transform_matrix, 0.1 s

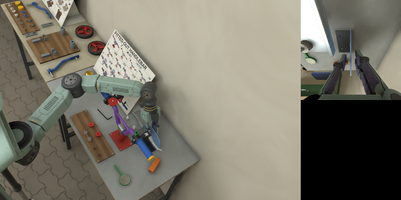R 800 -150 107, 0 -34 -94, 100 -1 0, 24. Base. Camera 258 -648 1263, 44 45 -78, 82 -56 14
matrix: 0.014 1.000 -0.003 0.800 0.939 -0.014 -0.344 -0.150 -0.344 0.002 -0.939 0.107; gripper: 0.024
base: 0.000 0.000 0.000

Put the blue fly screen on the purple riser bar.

gripper: 0.000
